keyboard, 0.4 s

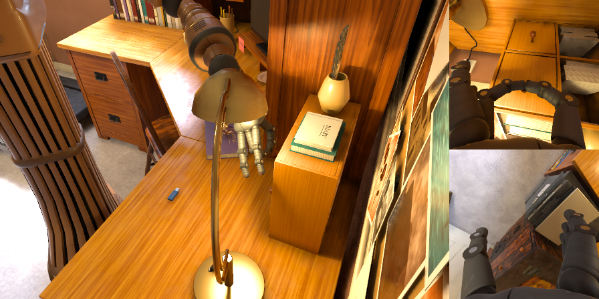R -693 461 160, 0 100 0, 94 0 33, 126, tips 0 -75 145, 23 74 147, 0 74 147, -23 74 147. L 91 569 617, 46 81 -37, 50 11 86, 0, tips 0 10 129, 23 -91 138, 0 -4 130, -23 -91 138. Camera 816, -3 67 75, 100 4 0

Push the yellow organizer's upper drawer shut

L> d2 s1 thumb 0 -3 -1 index 0 5 3 middle 0 4 -4 ring 0 5 3
